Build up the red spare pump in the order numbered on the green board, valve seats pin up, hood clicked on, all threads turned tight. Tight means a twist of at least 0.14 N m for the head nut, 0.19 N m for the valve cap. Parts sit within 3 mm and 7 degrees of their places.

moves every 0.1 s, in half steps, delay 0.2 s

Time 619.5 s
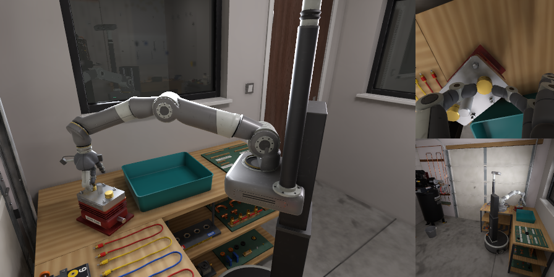C522 R367654482500600500487500599027t500473658i530619662m500523660r470620661e462559472

R500500500500600500500t500518491i500496503m500472484r500492506
R500500500500602500500t500516492m500475486r500492505e499502490
R500502500501594499500t500511494m500482491r500495503
R501502501501554499500t500504498m500493497r500501499
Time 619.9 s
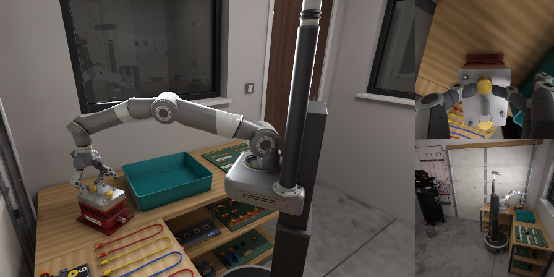C522 R367654482500600500561501579027t500474658i530610669m500524660r470611668e462559468

R501502501500508500500t500499500m500501500r500506496
R501502501500458500500t500498500i500501500m500502500
R501502501500418500500t500497500m500503500r500503498
R500500500500402500500
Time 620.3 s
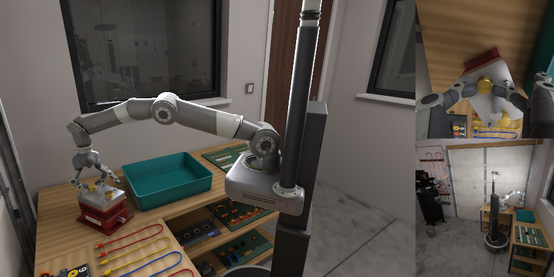C522 R367654482500600500580500560027t500473658i530609669m500524660r470611667e462559467

R500498500500400500500t500498500
R500498500500402500500t500499500i500508494r500506496
R499500501500402500500t500500499i500511492r500509493
R497500500500402500500t500501500r500509493
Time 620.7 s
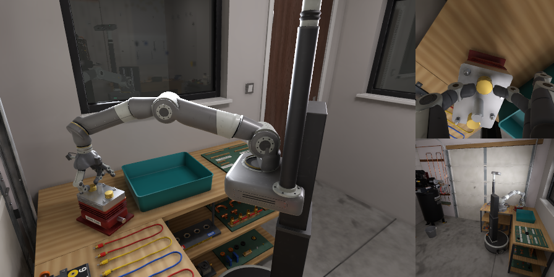C522 R367654482500600500518500598032t500471658i530609669m500526660r470613666e462559470

R500500500500408500500t500505500i500510491m500496500r500507494
R500500500500442500500t500506498i500506495m500491496r500502499
R500498500500486500500t500503500i500505495m500497500r500502498
R501500501500540500500t500505497i500500499m500491496r500499500
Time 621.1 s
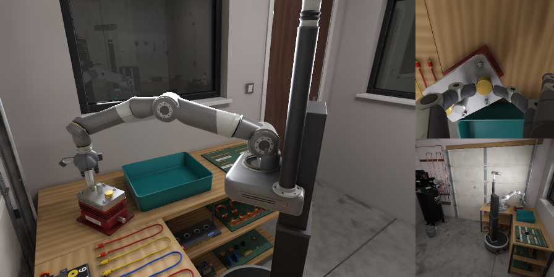C522 R367654482500600500450500587029t500472658i530621660m500525660r470623658e462559473

R501500501500584500500t500513493i500496504m500478488r500497503
R501500501500600500500t500521488i500495504m500468479r500495504
R503500500500602500500t500520489i500494505m500469481r500493505
R503500500500600500500i500492506m500470482r500492506
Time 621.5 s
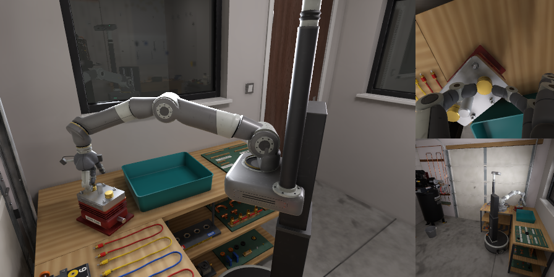C522 R367654482500600500487500599027t500473658i530619662m500524660r470619662e462560472

R503500500500600500500t500518491i500492506m500473485r500492506
R501500499500602500500t500516492i500494504m500476487r500492505
R501500499501594499500t500514493i500495503m500479489r500493504
R501500499501556499500t500512494m500482491
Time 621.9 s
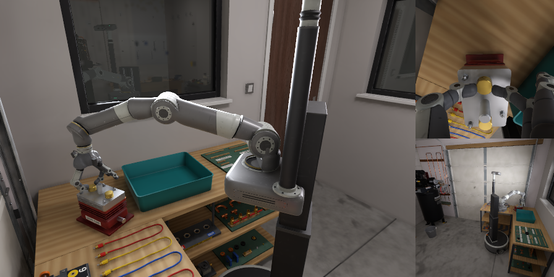C522 R367654482499600500561501579027t500473659i530611668m500523660r470611668e462559468

R501500499500518500500t500510495i500495503m500484492r500494503
Rt500509495i500495503m500486493r500494503
Rt500508496i500495503m500487494r500494503
Rt500506497i500498501m500491496
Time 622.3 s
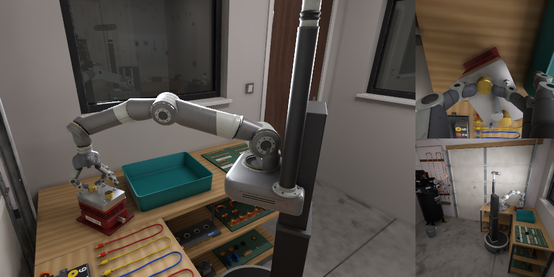C522 R367654482499600500585500553027t500473659i530604672m500523660r470601673e462560466

R501500501500498500500t500502499i500501499m500497499r500501499
R501500501500490500500t500499500i500503498m500501500r500504498
R500500500500458500500t500498500m500502500
R500500500500428500500t500497500m500504500r500502499e500498518
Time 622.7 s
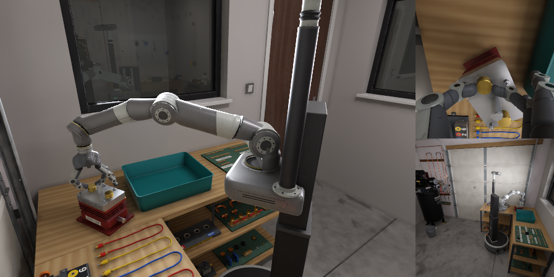C522 R367654482500600500584500554027t500473659i530603673m500523661r470599674e462560466

R500500503500416500500
R500498503500412500500i500502499r500502499
R499500499500412500500i500510493r500512493
R499498499500420500500t500507499i500519485m500495499r500522484
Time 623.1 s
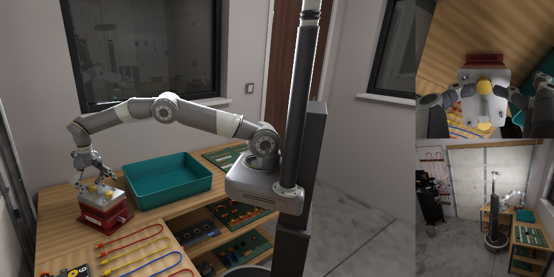C522 R367654483500600500544500590033t500471658i530605672m500527661r470602673e462559469

R500500500500450500500t500507499i500517487
R500500500500482500500m500495500
R501500501t500499499m500499499
Rt500508495i500497503m500485492r500498502
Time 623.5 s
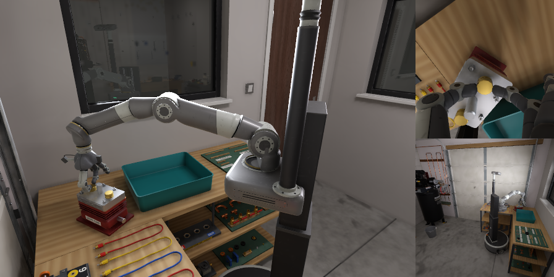C522 R367654482500600500496500600028t500473658i530623659m500525660r470622659e462559471

Rt500517490i500493506m500472483r500495504
Rt500524486i500493506m500464475r500492506
Ri500492506r500492506
Rt500524486i500492506m500463475r500492506
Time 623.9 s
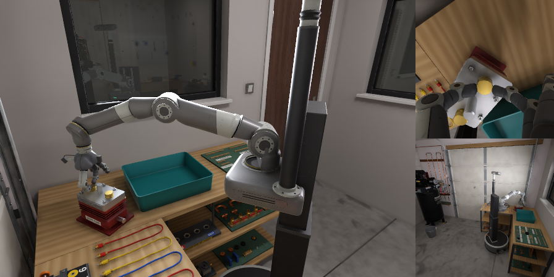C522 R367654482500600500496500600027t500473658i530620661m500524660r470621660e462559471

R501500501500506500500i500492506r500492505
R501500501500542500500i500492505r500492505
R501500501500582500500i500492505m500463474r500492505
R503500500501598499500t500525485i500493504r500493504
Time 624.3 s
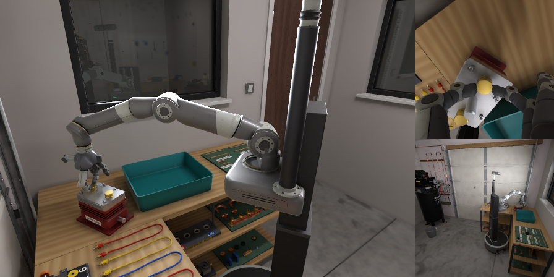C522 R367654482500600500503500600027t500473658i530611668m500524660r470611667e462559471

R501500499501598499500i500492504r500493504
R501500499501566499500r500494504
R501500501501524501500i500494503r500495503
Ri500494503r500494503
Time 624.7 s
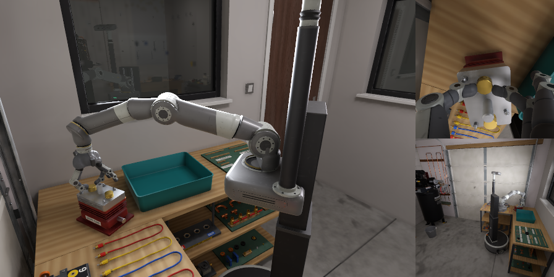C522 R367654482500600500567500575027t500473659i530602673m500524661r470602672e462560468

R501500501501502499500
hold
hold
Rt500521487m500467478r500499501
